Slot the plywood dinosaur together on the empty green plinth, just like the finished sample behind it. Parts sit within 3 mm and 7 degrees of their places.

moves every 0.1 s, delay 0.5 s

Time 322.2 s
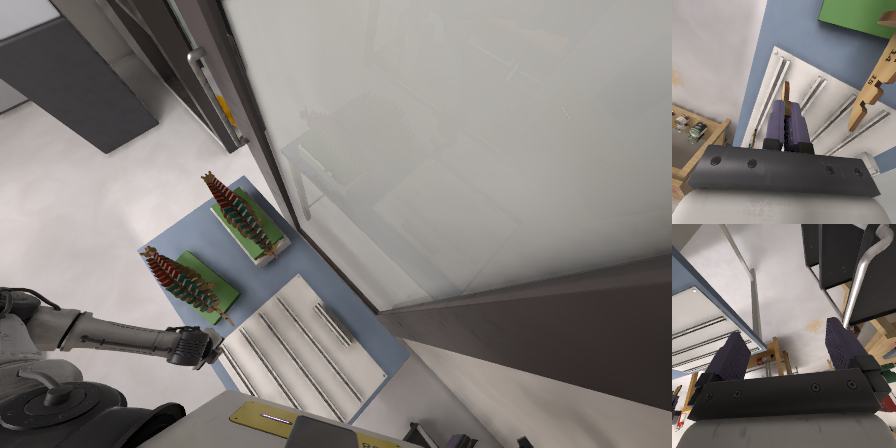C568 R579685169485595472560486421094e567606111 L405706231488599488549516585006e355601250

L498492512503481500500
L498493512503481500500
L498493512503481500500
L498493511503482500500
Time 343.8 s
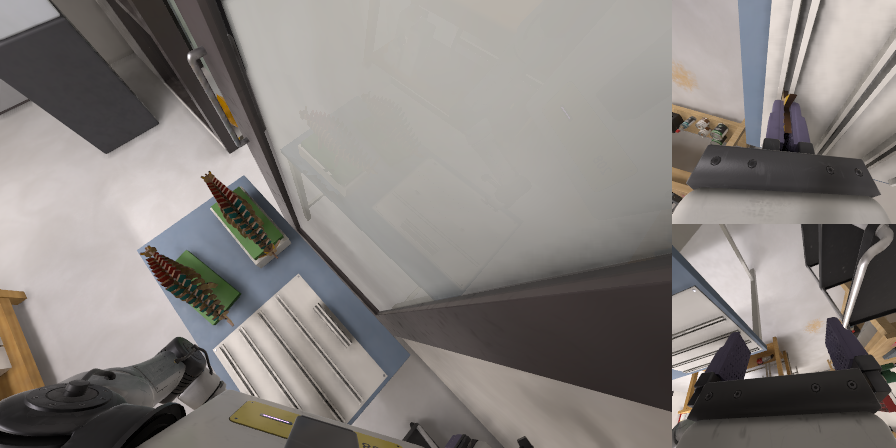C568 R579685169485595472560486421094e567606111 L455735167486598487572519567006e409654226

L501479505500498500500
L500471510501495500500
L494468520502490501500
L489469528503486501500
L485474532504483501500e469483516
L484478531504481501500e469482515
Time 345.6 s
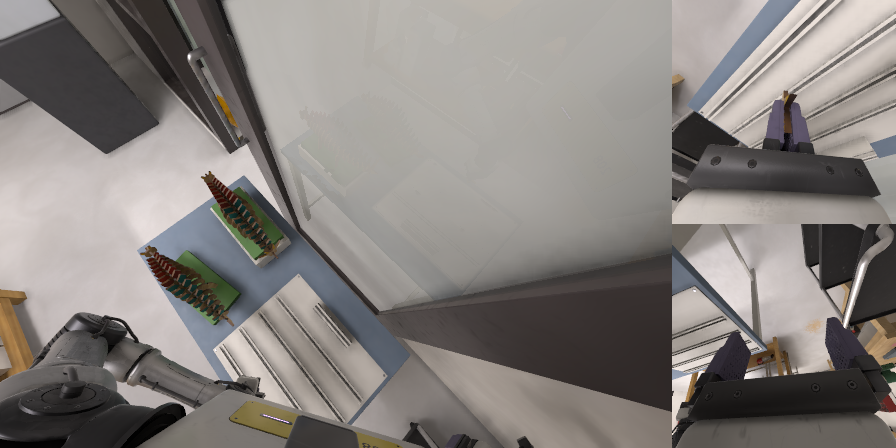C568 R579685169485595472560486421094e567606111 L438707203492599492510509599006e375632240

L483492530502481499500e485474509
L483492530502481499500e485474507
L483492529502482499500e486474505
L483492530503482499500e488475505
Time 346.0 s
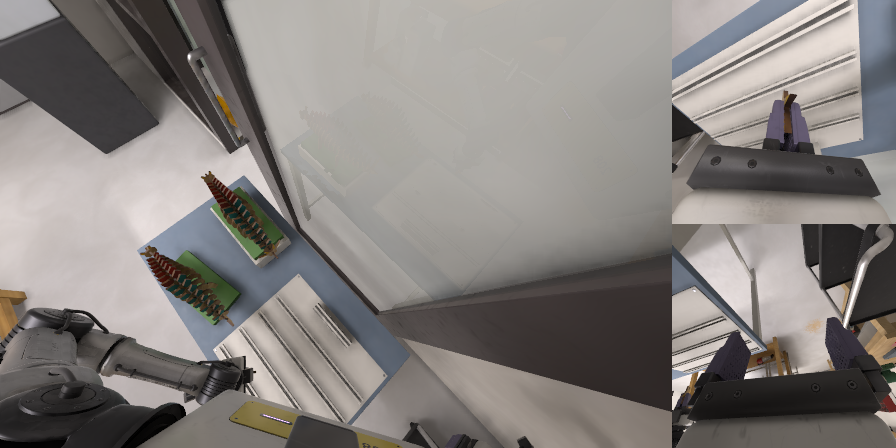C568 R579685169485595472560486421094e567606111 L430703217494600494479504598006e364619243

L482492530502482499500
L482492530502481499500
L483493530502481499500
L483494529502482499500
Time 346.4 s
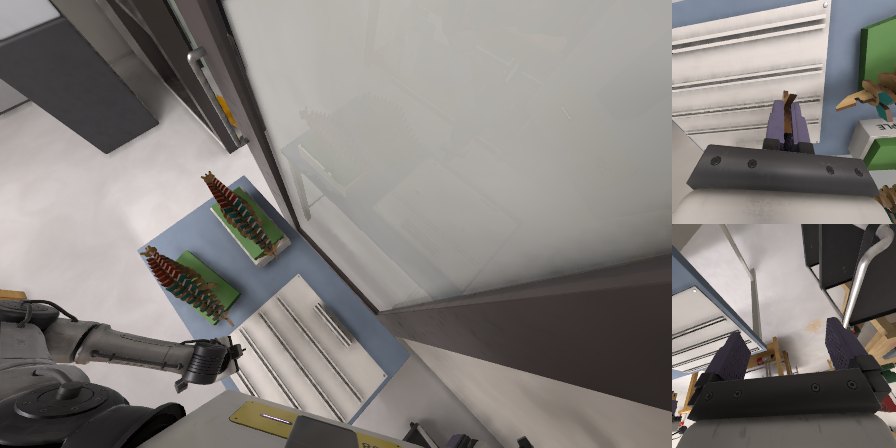C568 R579685169485595472560486421094e567606111 L423699230497600496453502588006e357608246

L485496526501484499500
L488499521501487499500
L494506512501493500500
L498510504
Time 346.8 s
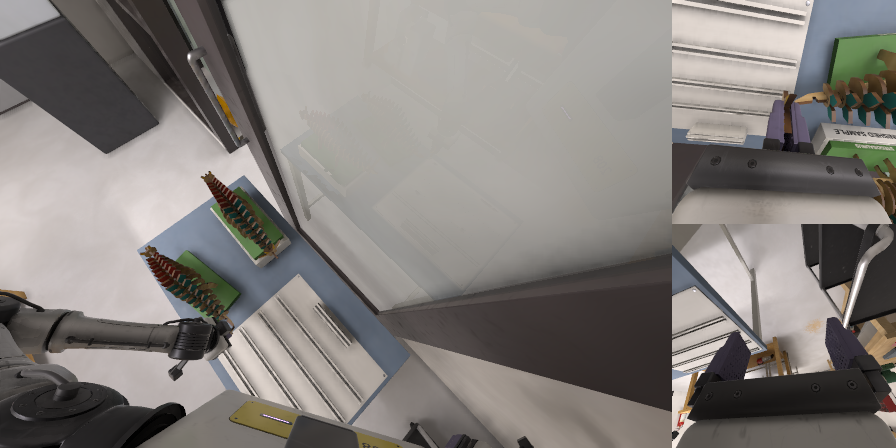C568 R579685169485595472560486421094e567606111 L416696241499600498433500574006e354600247

L500508499
hold
hold
hold
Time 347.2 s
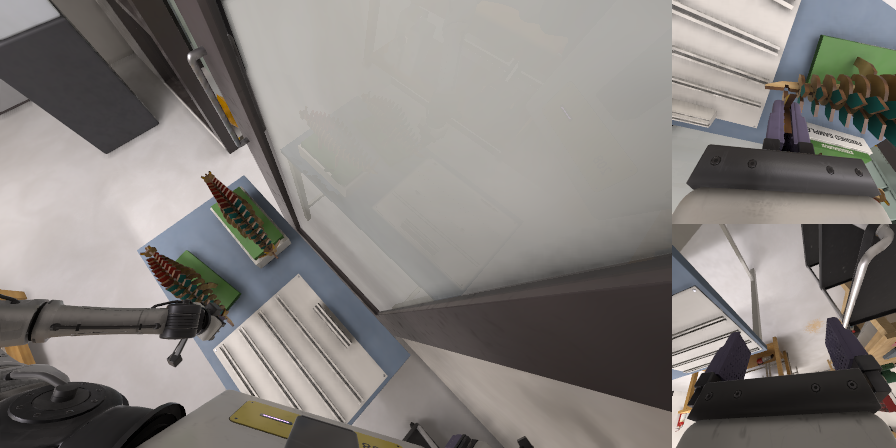C568 R579685169485595472560486421094e567606111 L410696251500600500419500558006e351593248

L501507500500500500508
L501515500
L501516500
L500512500
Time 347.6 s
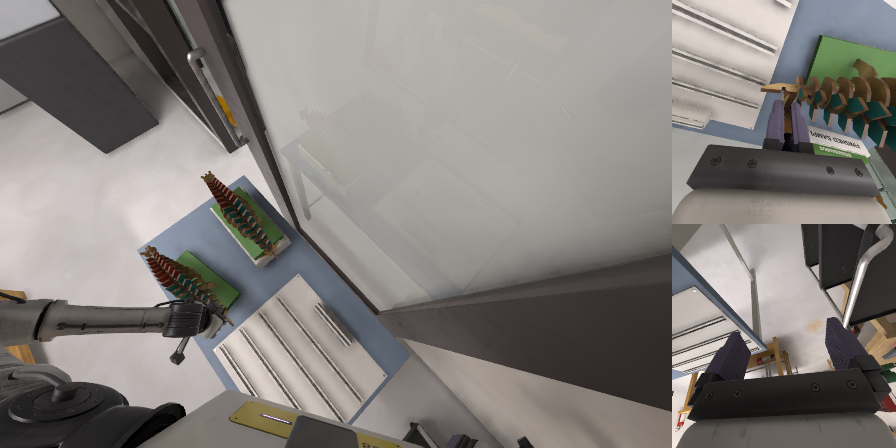C568 R579685169485595472560486421094e567606111 L410698251500600500419500558006e352594248

L499509500
L500509500
L500509500
L501509500
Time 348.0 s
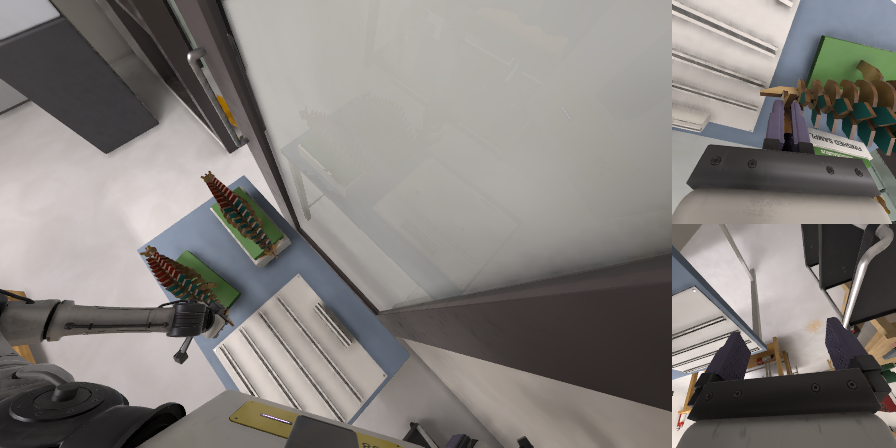C568 R579685169486595472560486421094e567606111 L411702251500600500419500558006e353598248

L500508501
L500507500
L500504500
hold
